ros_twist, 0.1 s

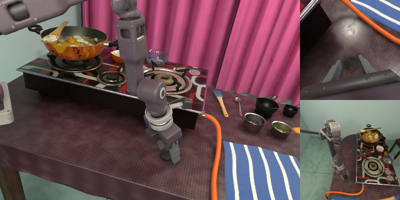R 572 -170 17, 37 3 -93, 8 -100 0, 56. Camera 193 -589 535, 48 71 -52, 86 -50 11

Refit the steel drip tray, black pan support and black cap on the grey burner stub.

twist: {linear: {x: -0.007, y: 0.005, z: -0.002}, angular: {x: 0.00, y: 0.00, z: 0.00}}
gripper: {position: 0.028}
